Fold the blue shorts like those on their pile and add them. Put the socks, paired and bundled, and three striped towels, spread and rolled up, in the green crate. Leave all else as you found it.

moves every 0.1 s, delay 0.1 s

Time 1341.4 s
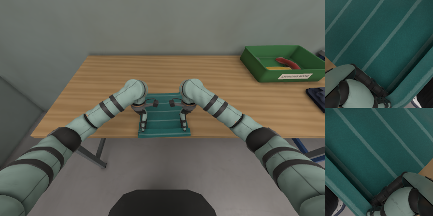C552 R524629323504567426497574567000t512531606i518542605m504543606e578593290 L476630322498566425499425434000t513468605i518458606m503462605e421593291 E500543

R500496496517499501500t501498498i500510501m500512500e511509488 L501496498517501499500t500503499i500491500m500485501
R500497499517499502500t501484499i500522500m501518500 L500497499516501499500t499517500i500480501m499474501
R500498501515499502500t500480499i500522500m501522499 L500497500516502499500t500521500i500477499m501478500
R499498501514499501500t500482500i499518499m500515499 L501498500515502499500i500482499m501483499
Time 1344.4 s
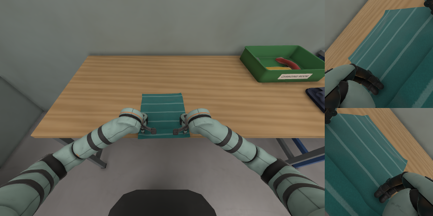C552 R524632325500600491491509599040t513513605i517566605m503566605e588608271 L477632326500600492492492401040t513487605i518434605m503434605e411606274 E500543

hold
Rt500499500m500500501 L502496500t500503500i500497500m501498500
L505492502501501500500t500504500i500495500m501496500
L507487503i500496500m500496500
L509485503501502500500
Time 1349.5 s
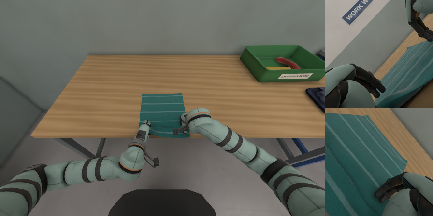C552 R524632325500600491491509599040t513513605i517566605m503566605e589608271 L482628320507584554490554417026t513481605i518442605m503442605e403607265 E500543

Rm500501500 L499501497t500495500i500505500m500505500
L499501497t500495500i500505500m500505500
L500500497t500494500i500505500m500505500
L500500497t500494500i500505500m500505500
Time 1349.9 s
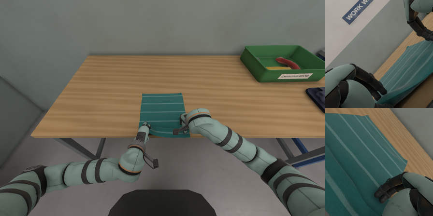C552 R524632325500600491491509599040t513513605i517566605m503566605e589608271 L482629319507584554490554417015t513475605i518448605m503448605e402608265 E500543

L500500497t500494500i500506500m500505500
L500500497t500494500i500506500m500505500
L500500497t500493500i500507500m500506500
L500500498t500493499i500507499m500505500
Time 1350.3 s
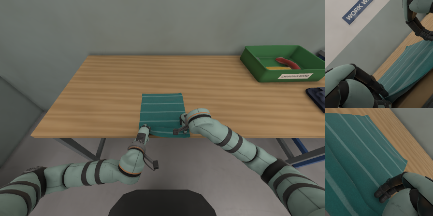C552 R524632325500600491491509599040t513513605i517566605m503566605e589608271 L482630318507584554490554417005t513470605i518453606m503453605e402608264 E500543

Lt500493499i500507498m500506499
Lt500492499m500506499
Lt500494498i499504499m500502499
Lt501487496i498508497m500504498
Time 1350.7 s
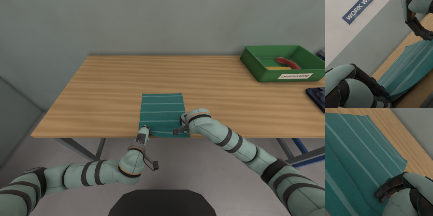C552 R524632325500600491491509599040t513513605i517566605m503566605e589608271 L482630318507584554490554417000t513468606i519457606m503457606e402608264 E500543

Lt501480493i498513495m501507497
Lt502478492i498514494m501507497
Lm501507497
Rt500499500
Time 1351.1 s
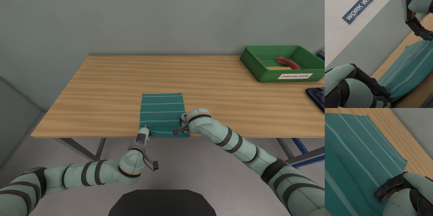C552 R524632325500600491491509599040t513513605i517566605m503566605e589608271 L482630318507584554490554417000t513467606i520458605m504458606e402608264 E500543

hold
Rt500497500i500503500m500503500
R497496500t500496500i500504500m500505500
R494492502501499500500m501506500
R492489503m500503500
R489486502501498500500m500501500
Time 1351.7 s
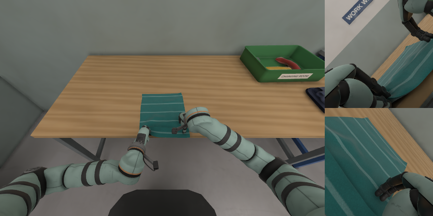C552 R522630326500600492490508599048t513510605i517569605m504571605e587607272 L482630318507584554490554417000t513467606i520459605m504458606e402608263 E500543

R488484501501497500500m500499500
R489485500503497500500m500499500
R493487497506498500500
R497490494510499501500
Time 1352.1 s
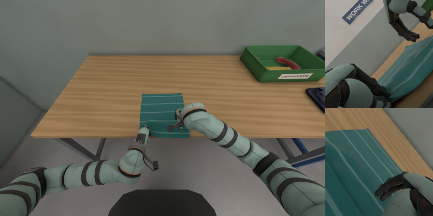C552 R517624326501600496486505599048t513509605i517569605m504570605e584606275 L482630318507584554490554417000t513467606i520458605m504458606e402608263 E500543

R499493488514499502500
R500496483515499502500
R501497480515500502500
R501498480515500503500
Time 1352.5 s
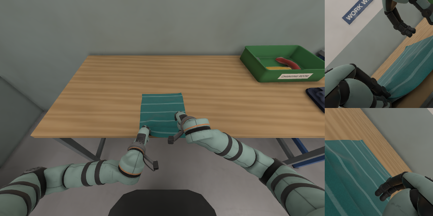C552 R517622322498599516485484598048t513509605i517569605m504570605e587608271 L482630318507584554490554417000t513467606i520458605m504458606e402608263 E500543

R500499482516500503500
R500502486516500502500e515499486
R501508489514500502500e514497489
R501514491512500502500e512498490
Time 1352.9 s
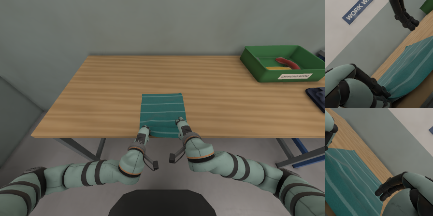C552 R517622316495592539486461591048t513509605i517569605m504570605e593610263 L482630318507584554490554417000t513467606i520458605m504458606e402608264 E500543

R500517494510500502500
R500517497508500501500 Lt502478492
R500513497506499501500
R500508498504499501500
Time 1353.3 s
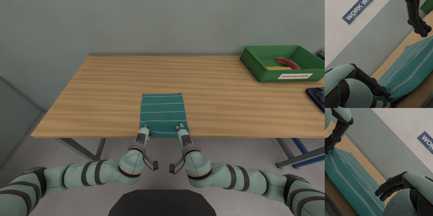C552 R517630314493585551487448584048t513509605i517569605m504570605e597610259 L482630318507584554490554417000t513467606i521458605m504458606e402608264 E500543

R501504499502500500500
hold
R500499499
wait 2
R500500503
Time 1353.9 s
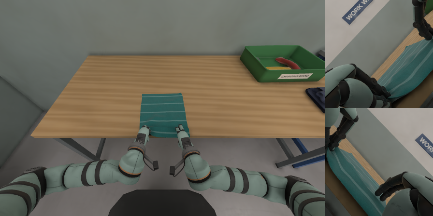C552 R517631314492584554487446583048t513509605i517569605m504570605e597610257 L482630318507584554490554417000t513467606i521458605m504458606e402608264 E500543

R500501506
R500501508
R500499508500500501500
R500497507
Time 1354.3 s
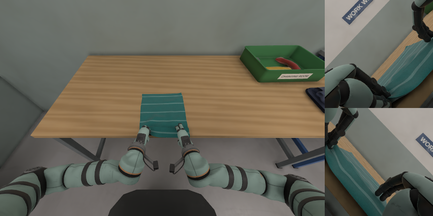C552 R517632317492584554487446583048t513509605i517569605m504570605e597609259 L482630318507584554490554417000t513467606i521458605m504458606e402608264 E500543

R500496506
R499493504e499496507
R500491502
R500490502
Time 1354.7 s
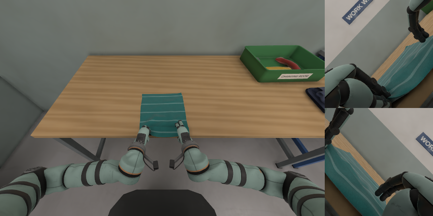C552 R517631320492584554488446583048t513509605i517569605m504570605e597608261 L482630318507584554490554417000t513467606i521458605m504458606e402608264 E500543

R500490502
R500492503
R500494505
R500496504
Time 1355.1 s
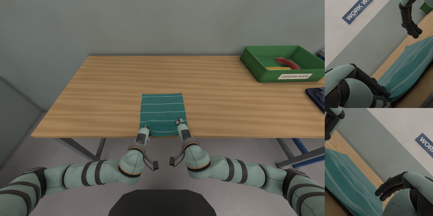C552 R517628321492584554488446583048t513509605i517569605m504570605e597608262 L482630318507584554490554417000t513467606i521458605m504458606e402608264 E500543

hold
hold
hold
R500499498t500505500i500495500m500495500
R500500497
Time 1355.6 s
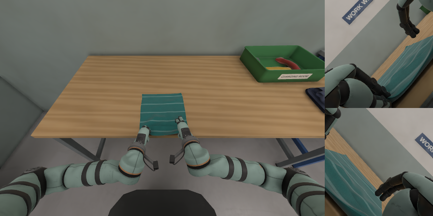C552 R517627322492584554488446583048t513509605i517569605m504570605e597607263 L482630318507584554490554417000t513467606i521458605m504458606e402608264 E500543

R500501497t500505500i500495500m500495500
R500500497t500504500i500495500m500495500
R500500497t500504500i500496500m500495500
R500500496t500504500i500496500m500495500
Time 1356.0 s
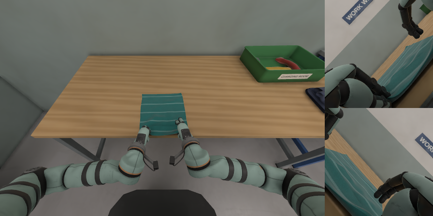C552 R517628321492584554488446583039t513513605i517564605m504565605e597608262 L482630318507584554490554417000t513467606i521458605m504458606e402608264 E500543

R501501496t500504500i500496500m500495500
R501501497t500504500i500496500m500495500
R500500497t500505500i500496500m500495500
R500500497t500505500i500496500m500495500
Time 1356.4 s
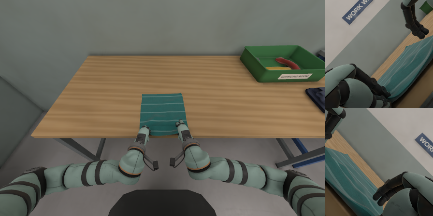C552 R517629320492584554488446583028t513518605i517559605m504558605e597608261 L482630318507584554490554417000t513467606i521458605m504458606e402608264 E500543

R500500497t500505500i500496500m500495500
R500500497501500499500t500505500i500496500m500495500
R500500497t500505500i500496500m500495500
R501500497500500500500t499505500i500496500m500495500
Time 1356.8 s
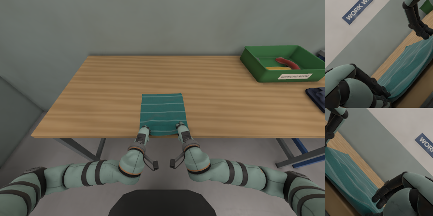C552 R517629319492584554487445583017t513524605i517554605m504552605e597608261 L482630318507584554490554417000t513467606i521458605m504458606e402608264 E500543

R501500497t499505500i500496500m500495500
R500500497t500505500i500495500m500495500
R500500498t500506500i500495500m500495500
Rt500506500i500495500m500494500
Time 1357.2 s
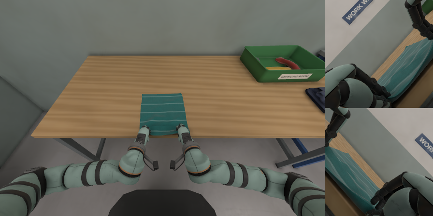C552 R518630318492584554487445583006t513529605i517549605m504546606e597609260 L482630318507584554490554417000t513467606i521458605m504458606e402608264 E500543

R500499499t500506500i500495500m500494500
Rt500507499i500494499m500493499
Rt500507499i500493499
Rt500504498i500493498
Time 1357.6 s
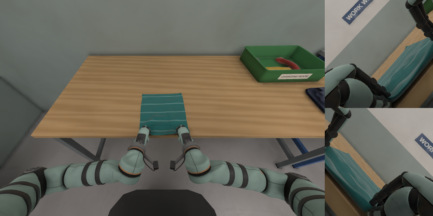C552 R518630318492584554487445583001t513531606i517546606m504543607e598609260 L482630318507584554490554417000t513467606i521458605m504458606e402608264 E500543

Ri500493498m500496498
Rt501511497i500496498m500494497
Rt501518495i499493497m500493496
Rt502524492i499490495m501491495
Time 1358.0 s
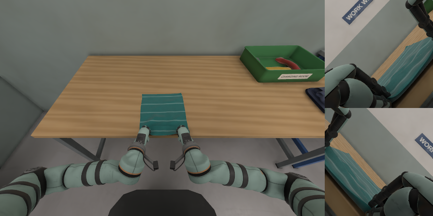C552 R518630318492584554487445583001t513529606i518543606m503542607e598609260 L482630318507584554490554417000t513467606i521458605m504458606e402608264 E500543

hold
R500498498
R501497496499500500500e501498502 L499496496499500500500
R501495492497500500500i497489496 L499494492497501500500
